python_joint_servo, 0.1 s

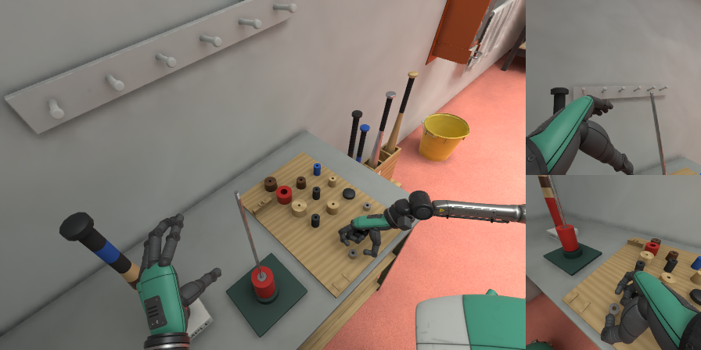R joints 130 94 -122 129 -76 41 -159, 440 -201 54, -17 53 -83, 96 29 -1, 25, tips 16 19 106, 17 74 108, 7 44 74, -10 40 66, -21 39 60. L joints 80 76 -32 125 69 -30 60, 541 162 412, 55 -71 -44, -66 -5 -75, 96, tips 15 12 123, 21 -106 124, 4 -106 125, -13 -107 122, -28 -104 102. Torso joints 145. Base. Camera 265 175 839, 57 -35 -75, -63 -77 -11
right.servo_j([2.268, 1.639, -2.131, 2.256, -1.329, 0.712, -2.768])
right.gripper.move(0.025)
right.move_thumb(0.016, 0.019, 0.106)
right.move_index(0.017, 0.074, 0.108)
right.move_middle(0.007, 0.044, 0.074)
right.move_ring(-0.010, 0.040, 0.066)
right.move_little(-0.021, 0.039, 0.060)
left.servo_j([1.393, 1.318, -0.553, 2.174, 1.211, -0.524, 1.055])
left.gripper.move(0.096)
left.move_thumb(0.015, 0.012, 0.123)
left.move_index(0.021, -0.106, 0.124)
left.move_middle(0.004, -0.106, 0.125)
left.move_ring(-0.013, -0.107, 0.122)
left.move_little(-0.028, -0.104, 0.102)
torso.move(0.145)
base.move(0.000, 0.000, 0.000)

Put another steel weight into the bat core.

right.servo_j([2.213, 1.606, -2.165, 2.228, -1.341, 0.628, -2.804])
right.gripper.move(0.019)
right.move_thumb(0.017, 0.023, 0.106)
right.move_index(0.017, 0.069, 0.108)
right.move_middle(0.006, 0.044, 0.074)
left.servo_j([1.393, 1.319, -0.552, 2.174, 1.211, -0.524, 1.055])
